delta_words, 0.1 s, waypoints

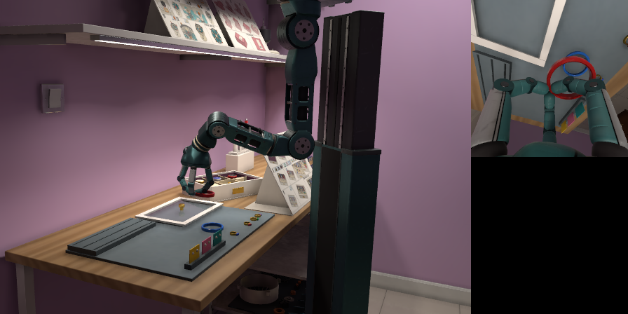R -126 372 1403, -9 99 -5, 82 4 -58, 6, tips 0 -11 136, 10 6 137, -9 5 136. Base. Camera 489, 0 17 98, 100 -2 0

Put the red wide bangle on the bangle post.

R right 5 down 1 away 85 cw 18 tipleft 1 close 5t500503498i494496495m504499497 B500500501
